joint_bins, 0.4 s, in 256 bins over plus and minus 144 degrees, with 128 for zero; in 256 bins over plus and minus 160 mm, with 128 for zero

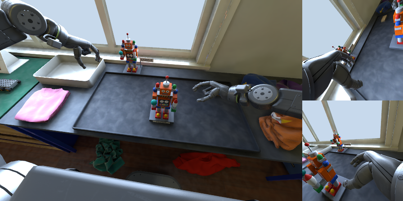R joints 121 67 -140 121 140 -7 11, 472 -143 186, -12 79 -61, 99 15 1, 50, tips 13 8 105, 20 71 105, 5 71 105, -9 34 55, -18 33 50. L joints 136 74 -124 107 104 -59 1, 502 316 282, 0 -1 -100, -87 50 -1, 50, tips 13 -8 104, 20 -70 105, 5 -71 105, -8 -34 55, -18 -32 50. Torso joints 612. Base. Camera 127 11 555, 61 9 -79, 14 -99 0

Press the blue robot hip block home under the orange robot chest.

136 132 138 120 109 98 127 159 128 128 128 128 128 128 128 128 128 128 128 128 128 128 128 128 128 128 128 128 128 128 161 128 128 128 128 128 128 128 128 128 128 128 128 128 128 128 128 128 128 128
